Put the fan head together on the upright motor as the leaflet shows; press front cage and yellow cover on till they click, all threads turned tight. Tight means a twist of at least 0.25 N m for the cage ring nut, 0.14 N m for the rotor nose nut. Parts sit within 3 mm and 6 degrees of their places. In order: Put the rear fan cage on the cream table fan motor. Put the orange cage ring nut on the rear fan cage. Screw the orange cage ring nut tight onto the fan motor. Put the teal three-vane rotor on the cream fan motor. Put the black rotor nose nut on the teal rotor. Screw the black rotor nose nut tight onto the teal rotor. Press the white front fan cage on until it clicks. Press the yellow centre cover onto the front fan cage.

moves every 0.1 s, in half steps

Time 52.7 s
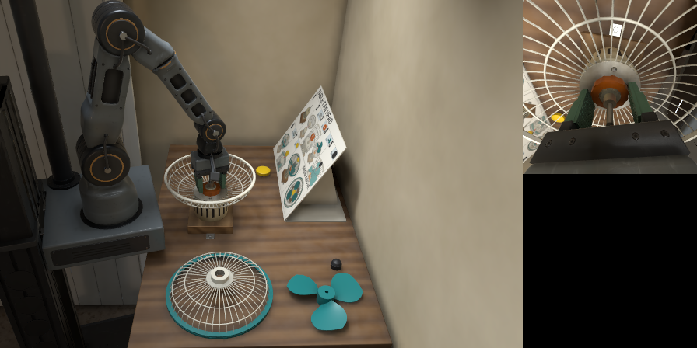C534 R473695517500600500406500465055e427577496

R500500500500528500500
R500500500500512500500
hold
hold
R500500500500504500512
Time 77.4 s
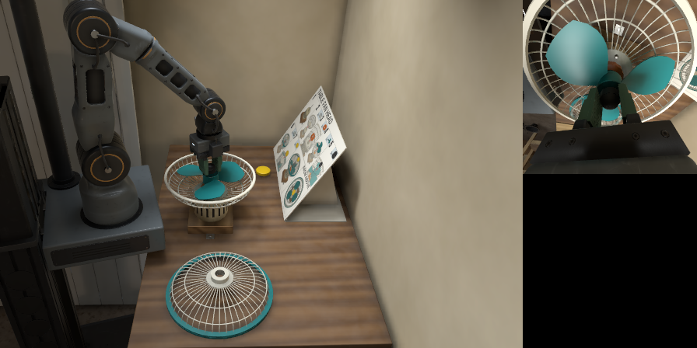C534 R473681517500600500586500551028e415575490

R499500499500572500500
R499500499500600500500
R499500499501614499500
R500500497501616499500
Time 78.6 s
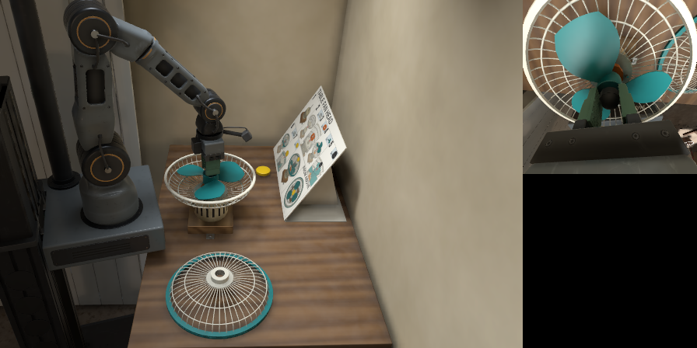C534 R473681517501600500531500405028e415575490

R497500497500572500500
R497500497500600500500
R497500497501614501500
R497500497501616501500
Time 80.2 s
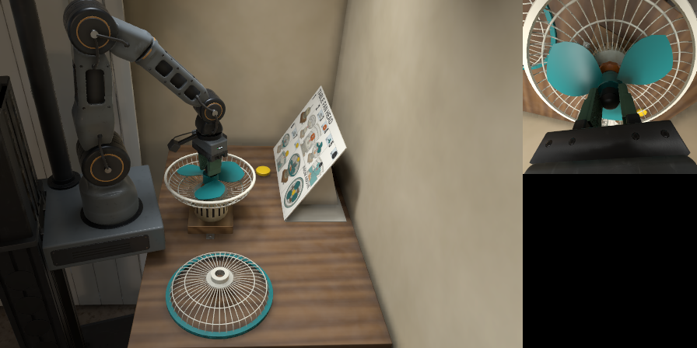C534 R473681517501600500437500578028e414575490

R500500500500500500500
hold
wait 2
R499500499500496500510
R497500497500494500509
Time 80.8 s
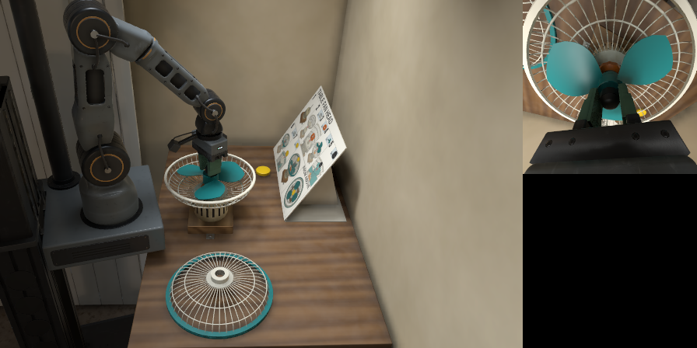C534 R473681517500600500436500577028e415575490

R497500497500494500500
R497500497500486500500
R499500499499446501500
R501500501499406499500
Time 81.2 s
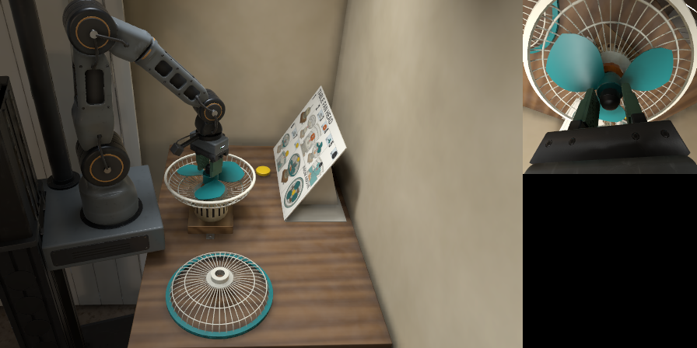C534 R472681517500600500416500555037e414575490

R503502503500388500500
R500500500500384500500
R501500499500384500500
R500500500500384500500
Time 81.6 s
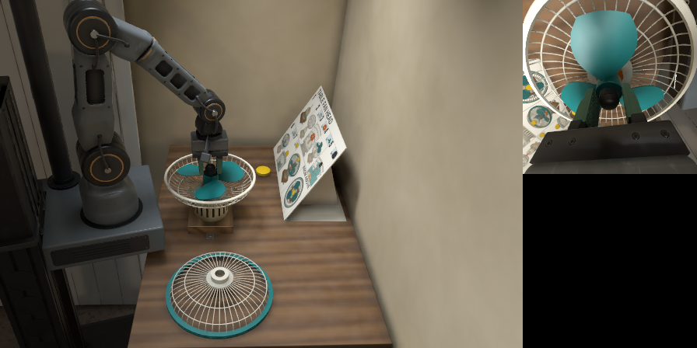C534 R473681517500600500404500471037e415575490

R500500500499384501500
R500500500499384501500
R500500500500384500500
R500500500500384500500
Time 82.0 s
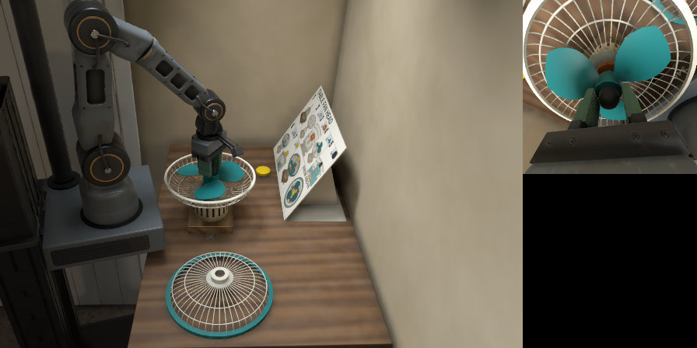C534 R472681517500600500462500408037e415575490

R500500500500384500500
R500500500500384500500
R500500500500384500500
R500500500500384500500
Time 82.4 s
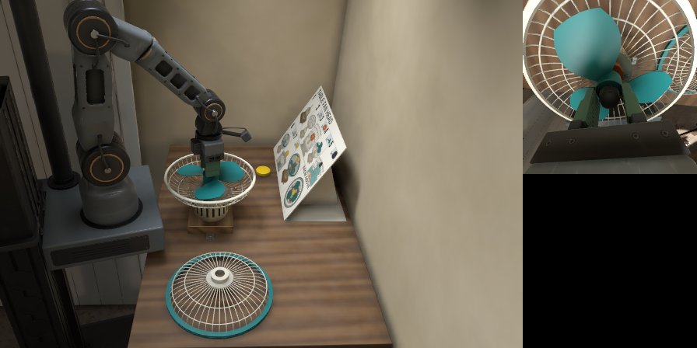C534 R472681517500600500537500407037e415575490

R500500500500384500500
R500500500499384499500
R500500500499384499500
R500500500499384501500
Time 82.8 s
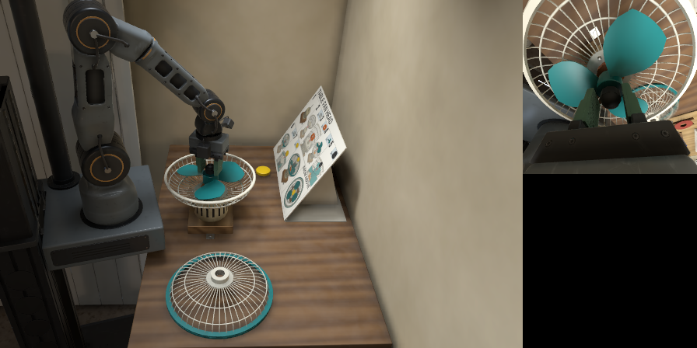C534 R472681517501600500598499481037e415575490

R501500499499384501500
R501500499500382500500
R500498500500384500500
R500498500500384500500
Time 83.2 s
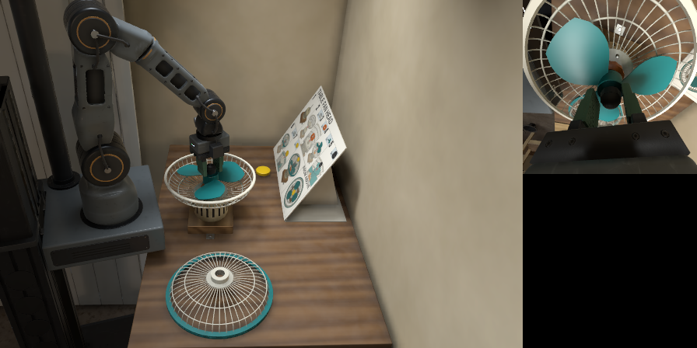C534 R473681517500600500577500564037e415575490

R500500500500384500500
R500500500500384500486
R500500500500384500500
R500500500500392500500
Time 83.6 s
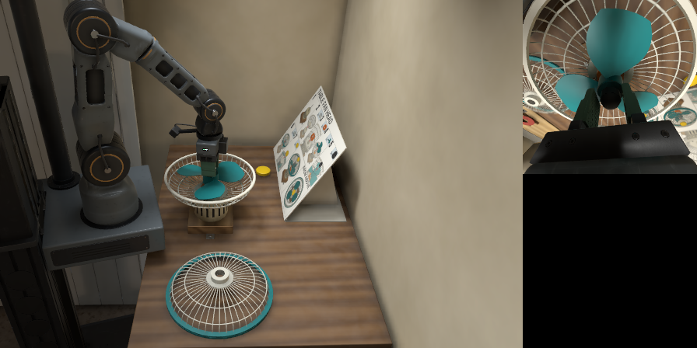C534 R473681517500600500499500600032e415575490

R500500500500436500500
R499500499500488500500
R499500499500548500500
R499500499500596500500
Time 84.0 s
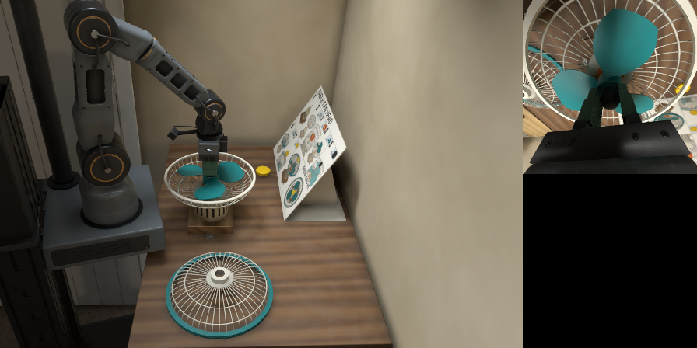C534 R473681517500600500507500600029e415575490

R499500499500616500500
R499500499500618500500
R499500499500618500500
R499500499500618500500
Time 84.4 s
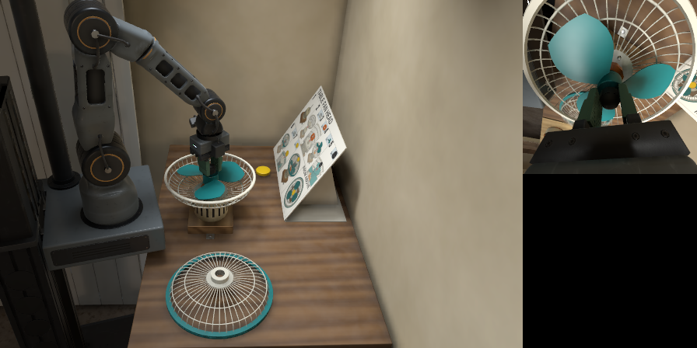C534 R473681517500600500575500566029e415575490

R499500499500616500500
R499500499500618500500
R499500499500618500500
R499500499501618499500
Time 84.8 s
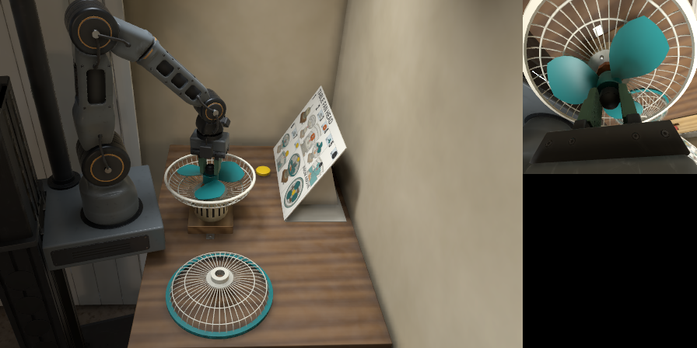C534 R473681517500600500596500473029e415575490

R497500497501618499500
R497500497500618500500
R497500497500618500500
R497500497500618500500
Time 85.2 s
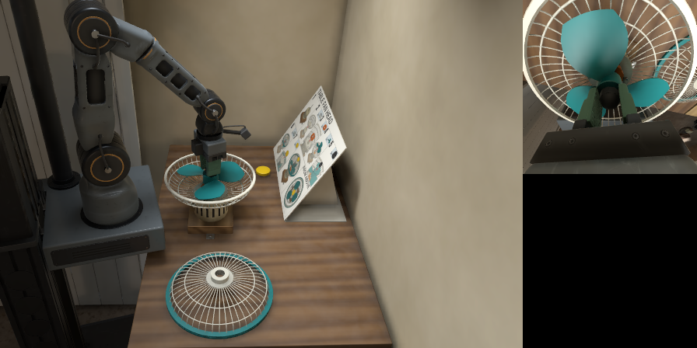C534 R473681517501600500540500408029e415575490

R497500497500618500500
R497500497500618500500
R499500499501618501500
R499500499501618501500
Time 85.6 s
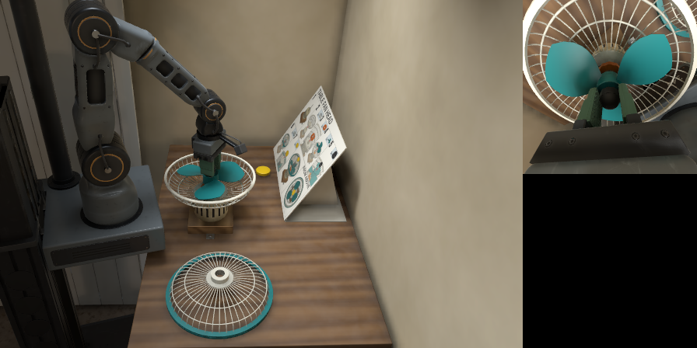C534 R473681517500600500454500411029e415575490

R499500499500618500500
R499500499500618500500
R499500499501618499500
R499500499501618499500
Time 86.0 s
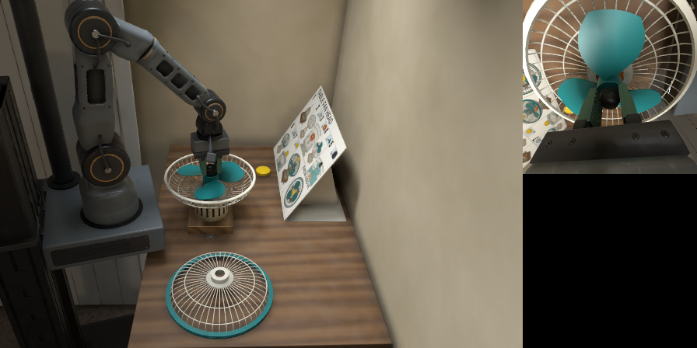C534 R473681517500600500405500470029e415575490

R499500499500618500500
R499500499500618500500
R499500499500616500500
R499500499500608500500
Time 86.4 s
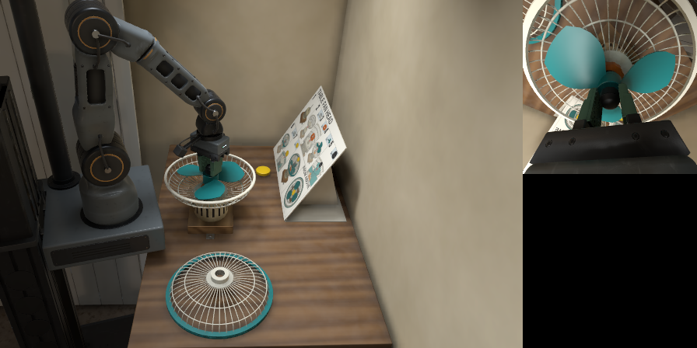C534 R473681517500600500422500563029e415575490

R499500499500568500500
R499500499500524500500
hold
hold
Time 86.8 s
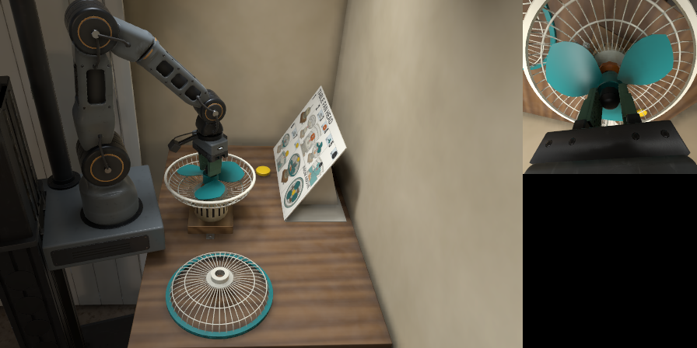C534 R473681517500600500437500578029e415575490

R499500499500496500510
R499500499500494500508
R499500499500494500500
R499500499500486500500
